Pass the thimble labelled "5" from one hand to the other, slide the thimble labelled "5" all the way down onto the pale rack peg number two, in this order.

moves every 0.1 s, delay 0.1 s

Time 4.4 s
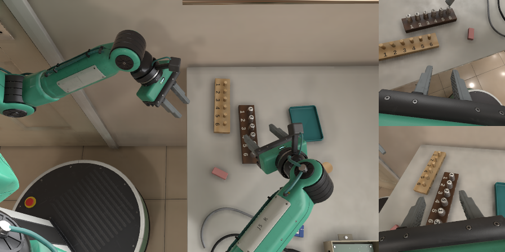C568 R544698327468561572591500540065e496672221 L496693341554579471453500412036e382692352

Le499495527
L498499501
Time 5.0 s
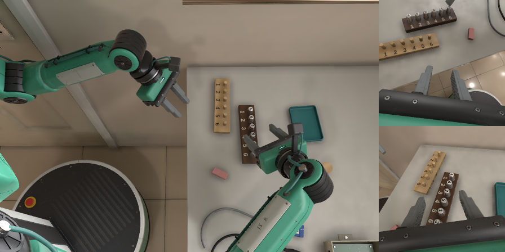C568 R544698327468561572591500540065e496672221 L495693341554579471453500412036e381691361

R497503503500500499464
R496508505
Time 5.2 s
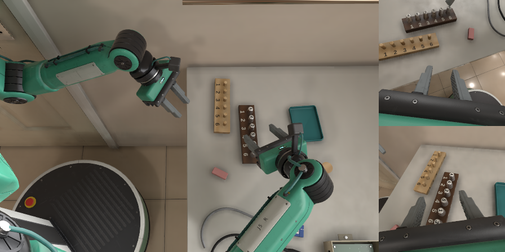C568 R544698327468561572591500540065e496672221 L495693341554579471453500412036e381691361

R495514508500501500500
R495517509
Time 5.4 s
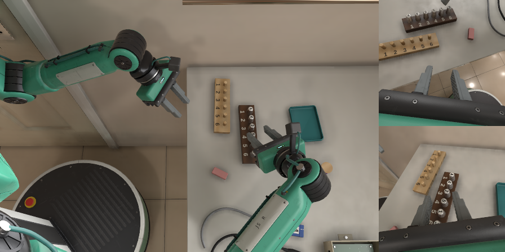C568 R543699328468561572591500540029e496672221 L495693341554579471453500412036e381691361

R496517507
R497514503
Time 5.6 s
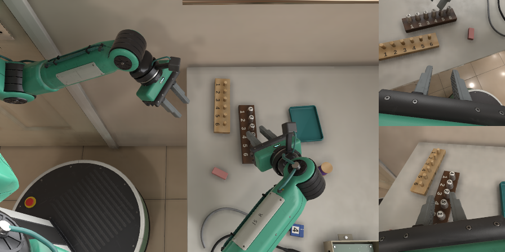C568 R542703330469561573592500540029e495674223 L495693341554579471453500412036e381691361

R498508501
R499503500
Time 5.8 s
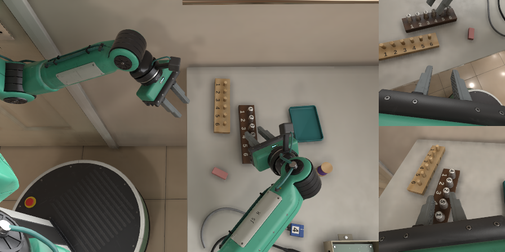C568 R542707331469561573592500540029e494675224 L495694341554579471453500412036e381691361

L499499500
hold
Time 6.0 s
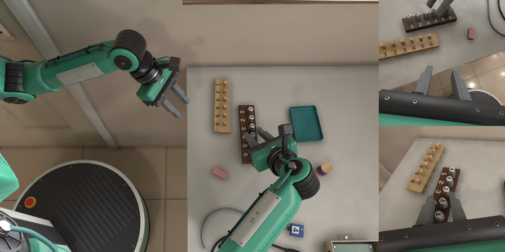C568 R542708331469561573592500540029e494675224 L495693341554579471453500412036e381691361

hold
R498499500499500500481
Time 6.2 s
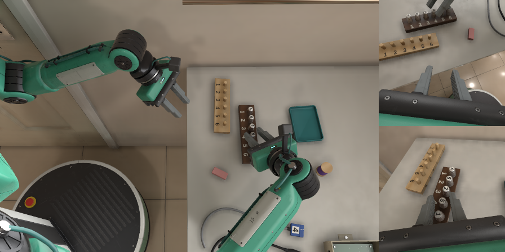C568 R542708331469561573592500540029e494675224 L496694341554579471453500412036e381691361

hold
hold
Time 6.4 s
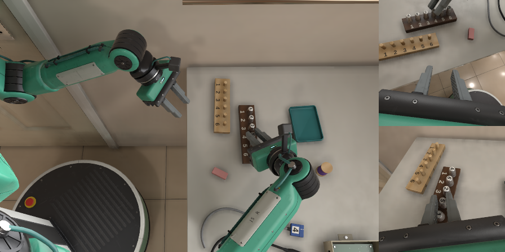C568 R542708331469562572592500540014e494675224 L496693341554579471453500412036e381691361

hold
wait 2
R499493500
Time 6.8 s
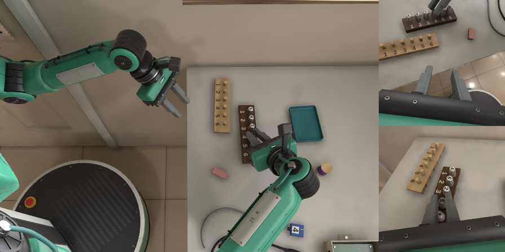C568 R542708331469562572592500540014e494675224 L496693341554579471453500412036e381691361

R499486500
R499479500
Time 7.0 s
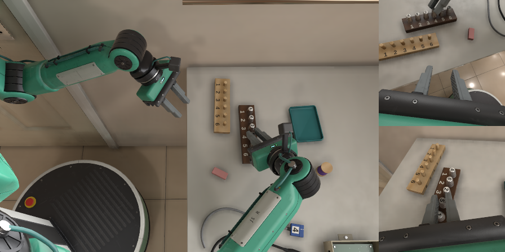C568 R542706331469562572592500540014e494674224 L496693341554579471453500412036e381691361

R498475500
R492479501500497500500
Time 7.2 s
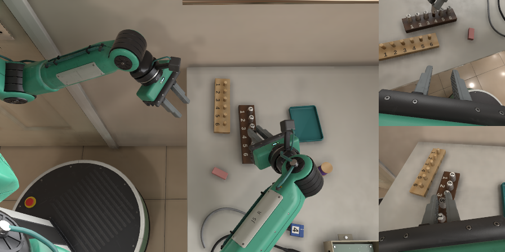C568 R542702331469562572592500539015e495673223 L496693341554579471453500412036e381691361

R484486503501493500500e502500504
R473492506501488500500e500502508
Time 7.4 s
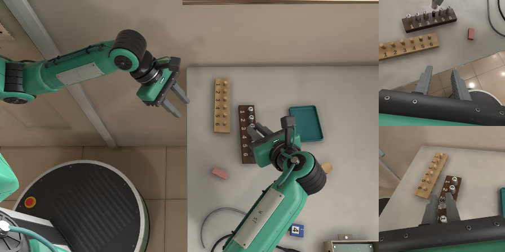C568 R540698331467562571591500542015e497672222 L496693341554579471453500412036e381691361

R464494508500484500500e502502510
R460494508500482500500
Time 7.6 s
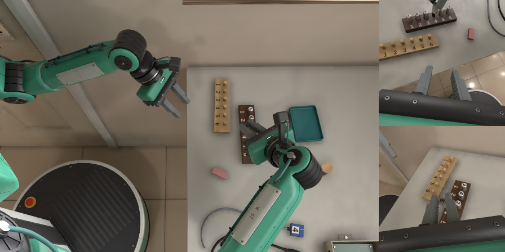C568 R533697332460562568586500551014e496673223 L496693341554579471453500412036e381691361

R459494508500481500500
R460494508500480500500
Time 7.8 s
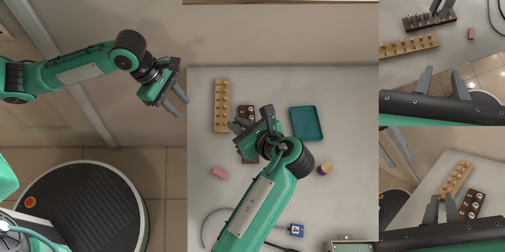C568 R525696334451562561578500563014e497673225 L495694341554579471453500412036e381691361

R460495508500480500500
R460495508500481500500
